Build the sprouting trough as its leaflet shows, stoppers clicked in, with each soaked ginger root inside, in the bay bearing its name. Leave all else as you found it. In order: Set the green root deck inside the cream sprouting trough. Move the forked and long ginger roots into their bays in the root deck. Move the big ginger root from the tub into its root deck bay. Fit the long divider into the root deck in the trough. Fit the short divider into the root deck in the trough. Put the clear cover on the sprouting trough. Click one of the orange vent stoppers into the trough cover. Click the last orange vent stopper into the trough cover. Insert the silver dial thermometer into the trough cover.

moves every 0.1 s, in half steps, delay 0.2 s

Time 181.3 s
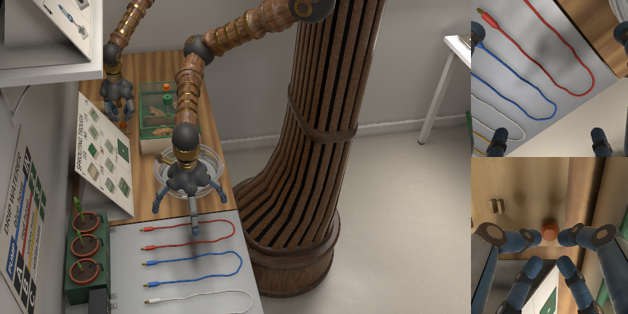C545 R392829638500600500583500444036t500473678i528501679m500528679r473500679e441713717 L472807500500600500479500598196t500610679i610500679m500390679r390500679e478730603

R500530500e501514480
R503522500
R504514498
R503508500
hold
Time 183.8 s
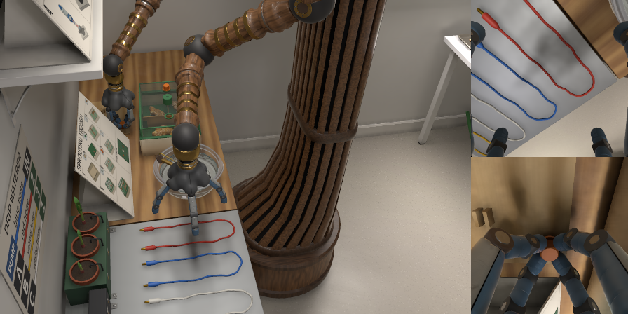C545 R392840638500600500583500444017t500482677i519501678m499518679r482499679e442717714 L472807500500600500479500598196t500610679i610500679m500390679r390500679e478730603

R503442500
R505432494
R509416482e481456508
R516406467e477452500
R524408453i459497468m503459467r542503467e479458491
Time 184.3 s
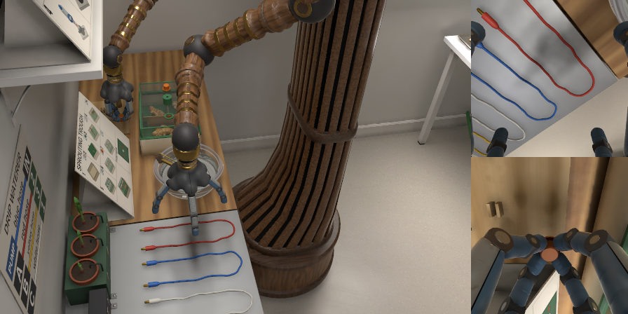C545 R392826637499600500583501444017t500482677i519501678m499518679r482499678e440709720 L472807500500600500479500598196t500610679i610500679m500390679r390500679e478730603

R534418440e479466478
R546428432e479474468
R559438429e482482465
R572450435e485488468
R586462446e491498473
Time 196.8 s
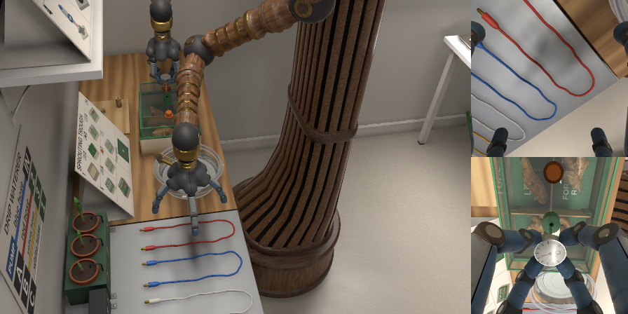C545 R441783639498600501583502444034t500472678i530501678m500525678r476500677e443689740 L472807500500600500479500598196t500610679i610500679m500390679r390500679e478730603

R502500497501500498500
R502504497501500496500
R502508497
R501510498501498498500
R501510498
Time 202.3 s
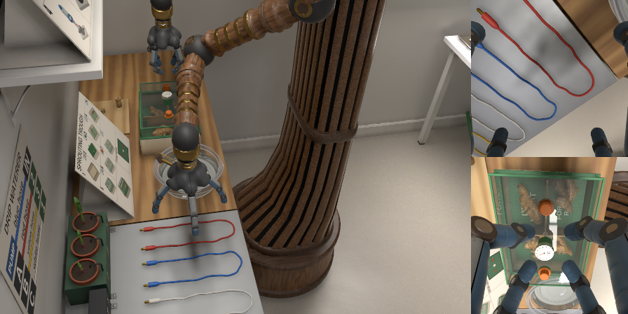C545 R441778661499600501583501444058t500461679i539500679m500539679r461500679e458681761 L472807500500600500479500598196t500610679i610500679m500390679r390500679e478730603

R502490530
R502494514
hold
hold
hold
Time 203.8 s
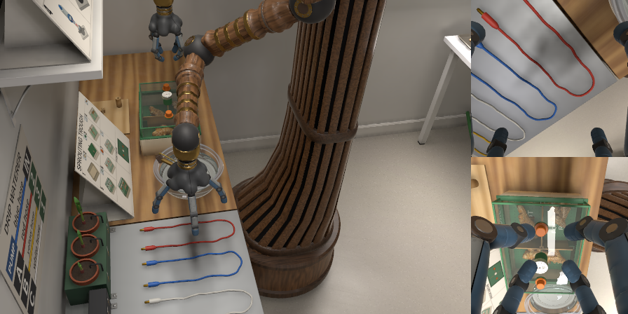C545 R441775670500600501583501444058t500461679i539500679m500539679r461500679e463676767 L472807500500600500479500598196t500610679i610500679m500390679r390500679e478730603

hold
hold
hold
hold
hold
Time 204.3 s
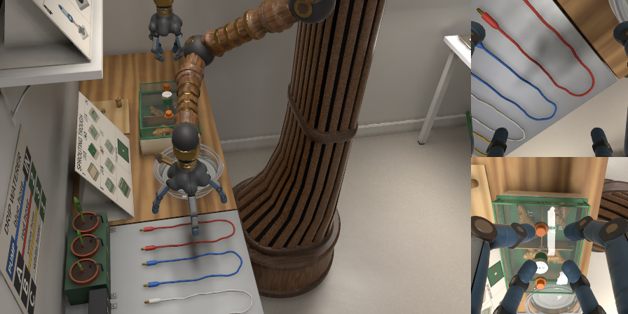C545 R441775670500600501583501444058t500461679i539500679m500539679r461500679e463676767 L472807500500600500479500598196t500610679i610500679m500390679r390500679e478730603

done
